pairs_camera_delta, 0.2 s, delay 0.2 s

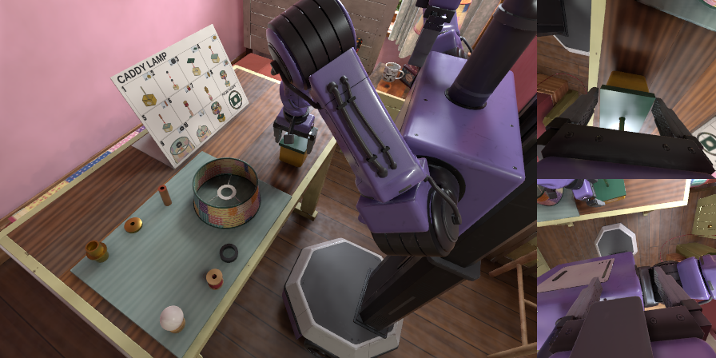R 328 -279 604, -5 64 77, 46 -67 59, 94. L 79 -111 867, 4 48 87, -90 -36 24, 94. Base. Camera 1436, 5 -64 -77

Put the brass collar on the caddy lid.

R: position x=+0 y=+0 z=+0 | L: position x=+0 y=-40 z=-59
